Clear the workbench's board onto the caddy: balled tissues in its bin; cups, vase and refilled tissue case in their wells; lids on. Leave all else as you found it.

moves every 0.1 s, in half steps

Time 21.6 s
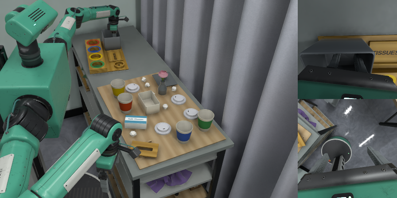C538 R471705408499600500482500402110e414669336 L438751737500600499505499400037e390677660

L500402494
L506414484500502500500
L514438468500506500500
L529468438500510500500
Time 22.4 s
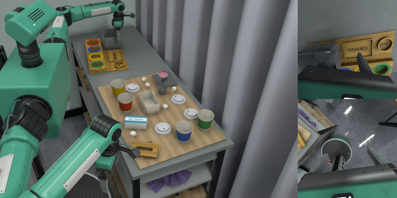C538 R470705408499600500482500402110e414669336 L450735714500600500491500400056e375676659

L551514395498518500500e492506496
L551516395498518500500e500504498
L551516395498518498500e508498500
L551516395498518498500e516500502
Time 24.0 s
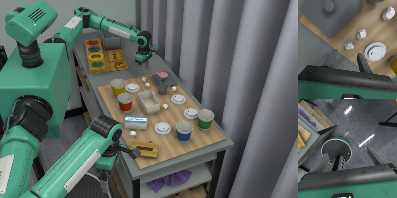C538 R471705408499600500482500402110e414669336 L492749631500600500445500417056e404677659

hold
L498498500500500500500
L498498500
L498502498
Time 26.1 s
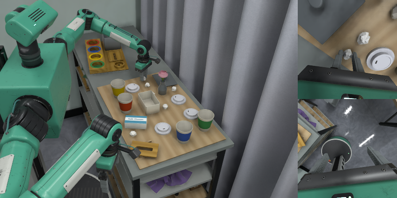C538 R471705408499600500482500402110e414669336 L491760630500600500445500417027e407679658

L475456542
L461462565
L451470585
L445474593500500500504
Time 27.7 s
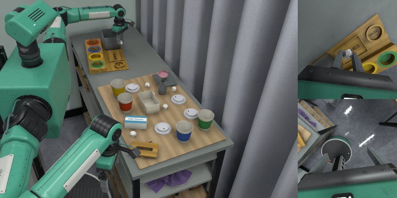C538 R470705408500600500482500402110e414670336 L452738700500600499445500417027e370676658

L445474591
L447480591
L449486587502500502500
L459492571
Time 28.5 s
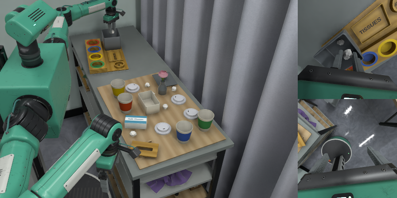C538 R470705408499600500482500402110e414670336 L435734730500600500445500417027e375676659

hold
L494496502500492500500
L490496504500484500500
L484496508500476500500
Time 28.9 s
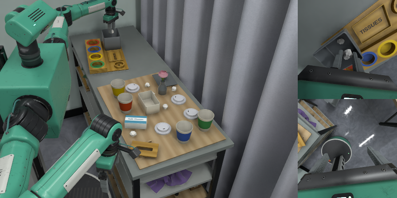C538 R470705408499600500482500402110e414670336 L435733730500600500448500415027e375676659

L480496510500468500500
L478496512500464500500
L478498512502466500500
L480508510502470500500
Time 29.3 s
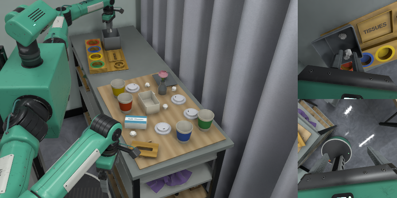C538 R470705408500600500482500402110e414670336 L431733732500600500469499405027e375676659

L484520508500476500500
L490542504500486500500
L494564500500494500500
L496580500
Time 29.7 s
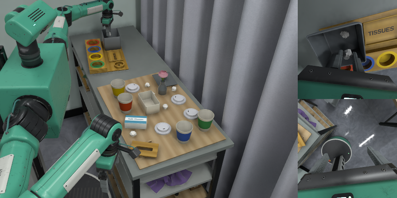C538 R470705408500600500482500402110e414670336 L428742734499600500483500401027e376676659

L496582500
L498566498
L498542498502500498500
L498520498
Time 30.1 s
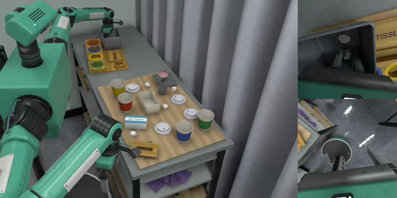C538 R471705408499600500482500402110e414670336 L428756734499600500484499401027e380677659

hold
hold
hold
L498496498500500500510
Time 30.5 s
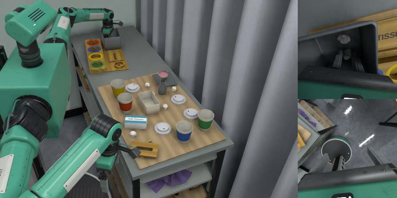C538 R470705408500600500482500402110e414670336 L428758734500600500484500401028e380677659

L498492498
L498474498
L498450498e486502498
L498422498e478502496
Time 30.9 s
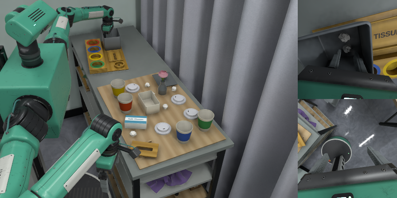C538 R470705408499600500482500402110e414670336 L428751734500600500484500401037e378677659

L500406496e478502498
L506414486
L512436472
L529464446
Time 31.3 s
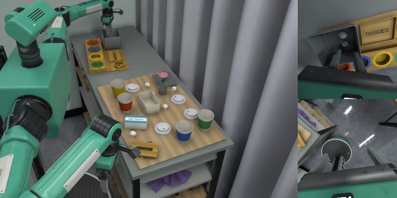C538 R470705408499600500482500402110e414670336 L430735730500600500484500401037e373677658

L543484425500500500520
L551496409
L553500403
L555506401e490506496
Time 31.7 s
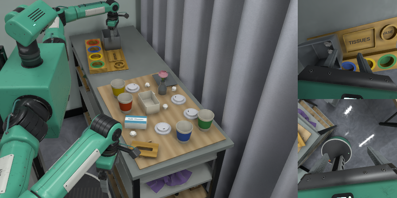C538 R470705408499600500482500402110e414670336 L440735714500600501484501401057e367676657

L553510401
L553512401
L553512401
L555512401
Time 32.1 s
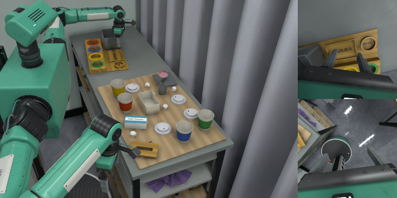C538 R470705408500600500482500402110e414670336 L453738691499600501484501401057e367677657

L555512403
L555512403
L553512403498500498500
L553512403
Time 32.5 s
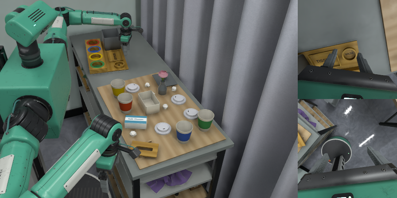C538 R471705408499600500482500402110e414670336 L465741671500600501484501401057e373676658

L553512403
L555512403
L553512405
L553512405
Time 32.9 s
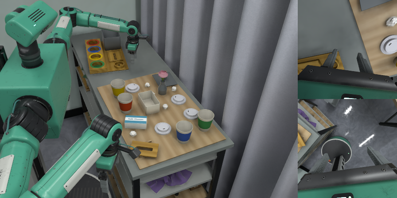C538 R471705408499600500482500402110e414670336 L477744651500600501484500401057e384676660

L553512405
L553512403e578500499
Re500494502 L553512403e582496495
L553510405e584500491
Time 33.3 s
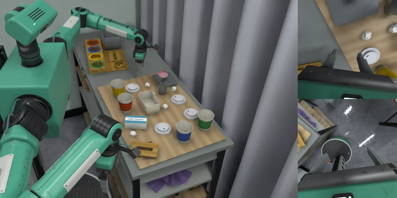C538 R470705408499600500482500402110e414669336 L487746633500600500484500401057e400676659

L551510411e582502489
L539508427
L527506446
L512502472
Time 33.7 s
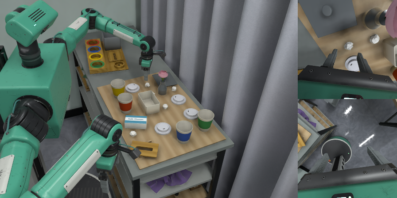C538 R471705408499600500482500402110e414670336 L497749617500600501484500401057e414677657

hold
hold
hold
hold
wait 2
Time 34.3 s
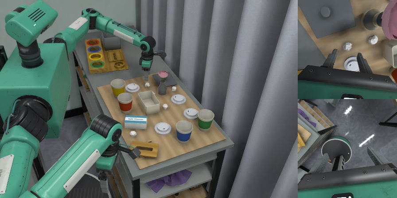C538 R470705408499600500482500402110e414670336 L497749616500600500484500401057e415677657

L498500502
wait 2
L498498500
hold
L496508500
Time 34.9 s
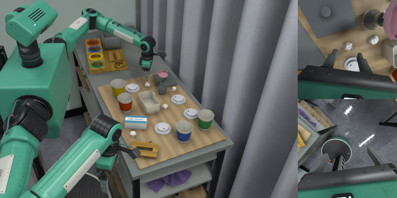C538 R470705408499600500482500402110e414670336 L497749617500600500484500401057e415677657

L496526498
L496544498
L496554498
L496552498
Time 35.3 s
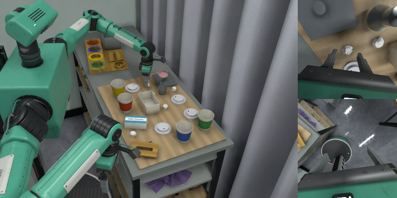C538 R471705408499600500482500402110e414670336 L497759616500600500484500401057e416679656

L498542500
L498524500
L498508500
hold
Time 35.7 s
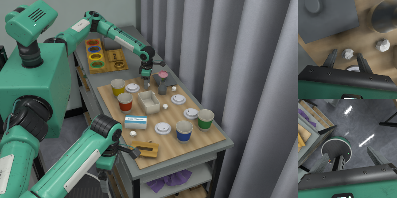C538 R470705408499600500482500402110e414670336 L497764616500600500484500401057e417681656

L498498500
L498498500498500500464
hold
hold
hold
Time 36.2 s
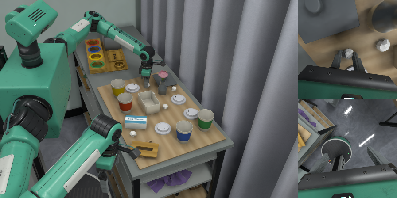C538 R470705408499600500482500402110e414670336 L497764617500600499484499401028e417681656

hold
hold
L498488500
L496468502500500498493
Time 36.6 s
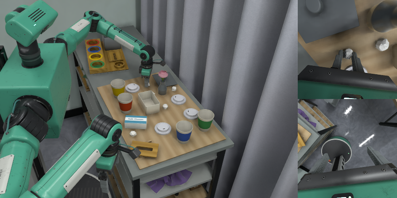C538 R471705408499600500482500402110e414670336 L497762617500600499484499401026e417680656

L490456516500498498504
L475458540500496500500
L463464562500494502500
L451470581500492500500
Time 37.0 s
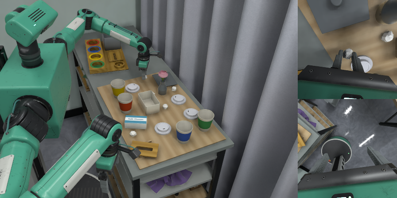C538 R470705408499600500482500402110e414670336 L491754626500600499487499401026e408678658

L445476591500492500500
L443478595502492500500
L445478595502490500500
L443478595500490500500
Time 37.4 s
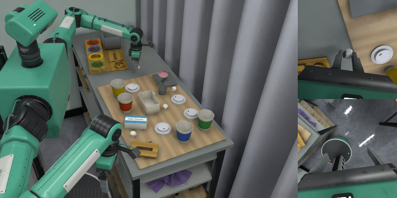C538 R470705408500600500482500402110e414670336 L479749646501600500494500400026e391677660

L443476595500492500500
L443476593502492502500e440500495
Re504504498 L445476593502490502500e448504495
L445476593500490500500e452504493
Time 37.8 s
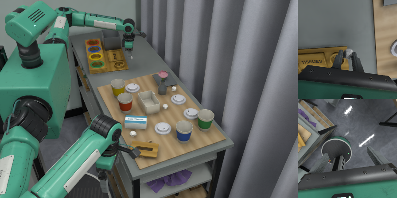C538 R470705408500600500482500402110e414670336 L469745664500600500499500400026e377676659

L445476593500490500500e456498493
L443478593502492500500e462502491
L445476595502492500500
L443478593500490500500
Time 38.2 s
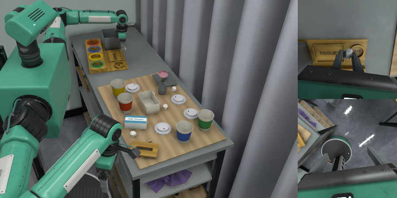C538 R470705408500600500482500402110e414670336 L456740686500600499507499400026e369677657

L443478593500490500500
L445476593502492500500
L443476593502492502500
L443476593502490502500e504506498
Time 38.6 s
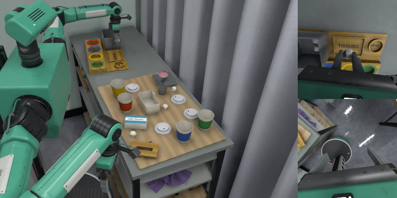C538 R470705408499600500482500402110e414670336 L445736704500600499512499401026e366676657

L445480593502490500500
L445486593502490500500
L443490593502490500500
L443494595502492500500
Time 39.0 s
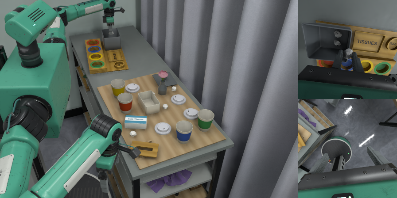C538 R470705408500600500482500402110e414670336 L432733727501600499520499402026e369676657

L447500589502492500500
L453506579502492502500
L465524558502494502500
L482552532
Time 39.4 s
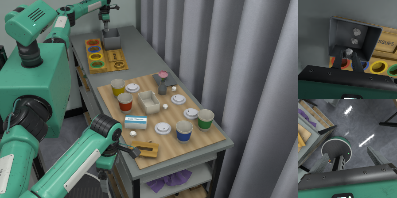C538 R471705408500600500482500402110e414670336 L423738741500600499525499403026e380676659

L492574512
L496588504502500500500
L498580500
L498560498
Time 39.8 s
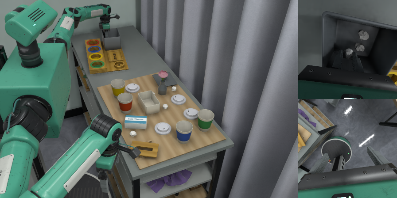C538 R470705408500600500482500402110e414670336 L423754743500600500525500403026e387677660

L498534498
hold
hold
hold
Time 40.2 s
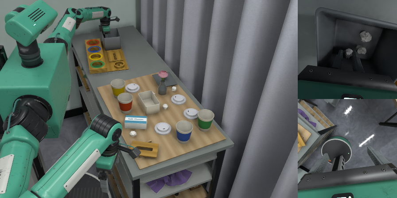C538 R470705408500600500482500402110e414670336 L423758743500600500525500403026e389678660

hold
hold
L500498496
L500496494
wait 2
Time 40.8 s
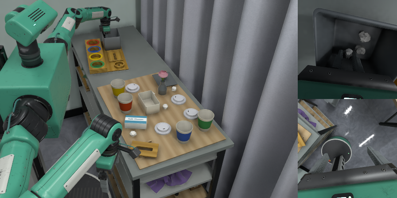C538 R470705408499600500482500402110e414670336 L423758742500600500525500403026e388678660

hold
L498496498500500500510
L498492498
L498474498
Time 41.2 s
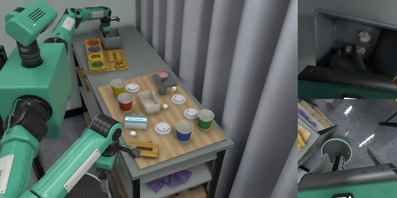C538 R470705408499600500482500402110e414670336 L423758742500600500525500403036e388678660

L498450498
L500420498
L500404494
L504414484
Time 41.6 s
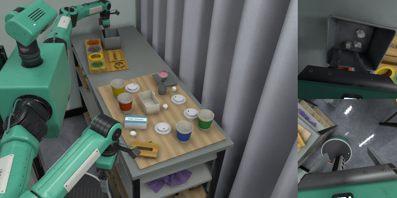C538 R470705408499600500482500402110e414670336 L423746742500600500525500403036e382676659

L514438470e464502496
Re498494500 L533466442e454506491
L545486419500500500521e446506491
L553496403
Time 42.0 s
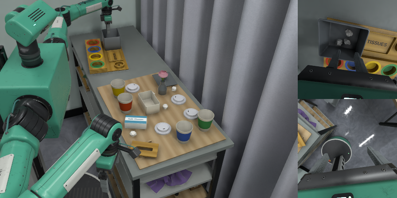C538 R471704408500600500482500402110e414669336 L429735731500600500525500403050e372677658

L553500397
L555500397498500498500
L557500397
L555504397
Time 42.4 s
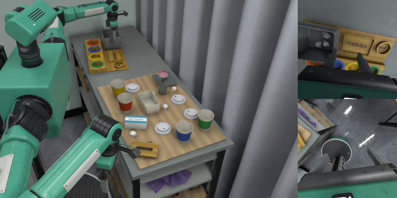C538 R470705408499600500482500402110e414669336 L440735713500600501525501403057e365676657

L555506397e500504498
L555506397e508506502
L557506397e516500504
L555506397e524500504
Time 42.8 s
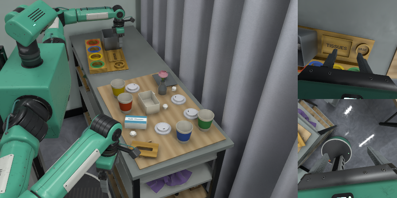C538 R470705408499600500482500402110e414669336 L453736689500600501525501403057e366677657

L555504399
L555504399
L555506399
L553506399
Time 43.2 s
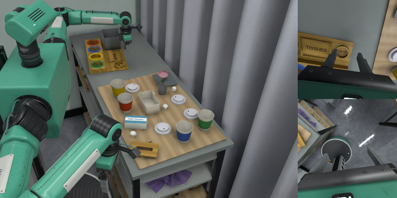C538 R470705408499600500482500402110e414669336 L466738668500600500525500403057e373676658

L553504399
L553504399
L555504399
L555504399
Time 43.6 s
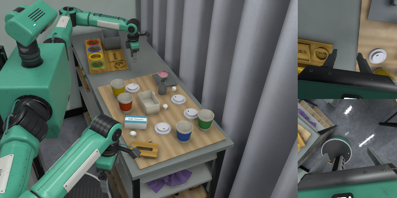C538 R470705408499600500482500402110e414669336 L476739649500600500525500403057e386676660

L555504401
L553504401
L553504401e588498493
L553504399e590496489
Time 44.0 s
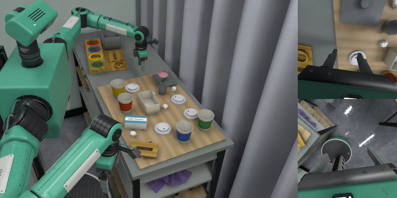C538 R471705408500600500482500402110e414669336 L489740626499600500525500403057e403676659

L555504401e596496483
L555504401e596500475
L555502401e598500469
L553504399e596502463
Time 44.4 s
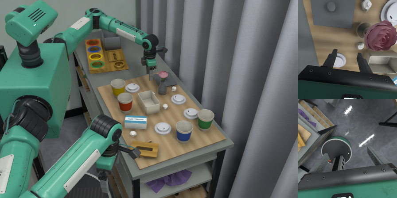C538 R471705408500600500482500402110e414669336 L500741607500600500525500403057e424676654

L551506401e595502459
L553506401e597500451
L553506401
L553510403498500498500
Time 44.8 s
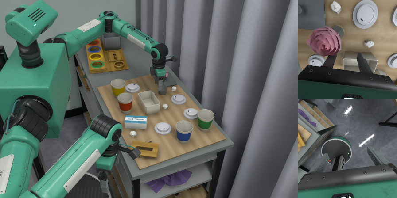C538 R470705408500600500482500402110e414669336 L512743586499600500525501403057e444676644

L549518409
L539524429
L525526450
L510516478
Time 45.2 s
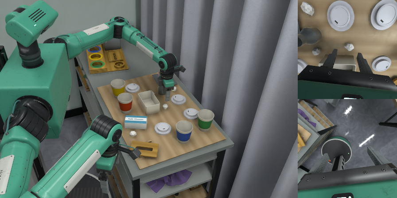C538 R471705407499600500482500402110e414669336 L522747569500600500525500403057e458679634

L502504494
hold
hold
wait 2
L496498504
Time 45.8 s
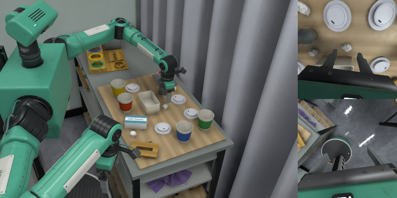C538 R470705407499600500482500402110e414669336 L523749567500600500525500403057e458680633

hold
hold
L498500502
hold
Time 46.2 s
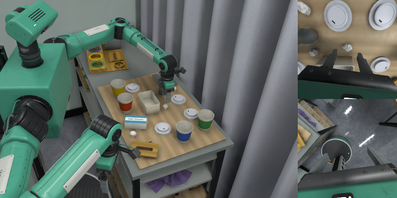C538 R470705407499600500482500402110e414669336 L523749568500600500525499403057e458680633

hold
L496516500
L494536498502500500500e506508494
L494554498
